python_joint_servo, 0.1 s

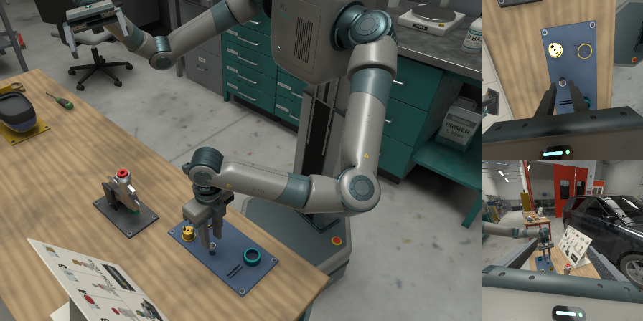R joints 50 27 -4 96 -81 85 -24, 670 -160 464, 22 96 -19, 96 -25 -15, 128. L joints 50 37 -50 95 60 -104 145, 621 275 71, 0 0 -100, -98 -21 0, 32. Torso joints 787. Base. Camera 921 822 889, -44 -61 -66, -82 58 1
right.servo_j([0.881, 0.467, -0.074, 1.675, -1.405, 1.490, -0.427])
right.gripper.move(0.128)
left.servo_j([0.869, 0.652, -0.870, 1.661, 1.039, -1.809, 2.527])
left.gripper.move(0.032)
torso.move(0.787)
base.move(0.000, 0.000, 0.000)

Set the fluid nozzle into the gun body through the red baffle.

left.servo_j([0.856, 0.653, -0.874, 1.660, 1.027, -1.789, 2.516])
